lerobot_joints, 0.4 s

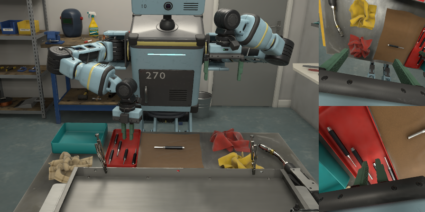R joints 116 38 -108 116 -94 75 -90, 421 -150 60, 1 0 -100, 20 98 0, 19. L joints 122 41 -68 103 -75 115 -113, 450 210 329, 0 0 -100, 0 -100 0, 110. Torso joints 447. Base. Camera 1607 13 659, -93 -3 -36, -3 100 1
{"right_j1.pos": 116.0, "right_j2.pos": 37.8, "right_j3.pos": -108.2, "right_j4.pos": 116.2, "right_j5.pos": -94.5, "right_j6.pos": 74.5, "right_j7.pos": -89.8, "right_grip.pos": 17, "left_j1.pos": 121.9, "left_j2.pos": 41.2, "left_j3.pos": -68.5, "left_j4.pos": 103.0, "left_j5.pos": -75.3, "left_j6.pos": 115.4, "left_j7.pos": -113.4, "left_grip.pos": 100, "t1.pos": 446.5, "forward.pos": 0.0, "left.pos": 0.0, "turn_left.pos": 0.0}

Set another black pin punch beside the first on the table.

{"right_j1.pos": 115.9, "right_j2.pos": 41.9, "right_j3.pos": -109.3, "right_j4.pos": 117.0, "right_j5.pos": -95.3, "right_j6.pos": 74.2, "right_j7.pos": -103.8, "right_grip.pos": 17, "left_j1.pos": 121.9, "left_j2.pos": 41.2, "left_j3.pos": -68.5, "left_j4.pos": 103.0, "left_j5.pos": -75.3, "left_j6.pos": 115.4, "left_j7.pos": -113.4, "left_grip.pos": 100, "t1.pos": 446.5, "forward.pos": -0.1, "left.pos": -0.1, "turn_left.pos": 0.0}
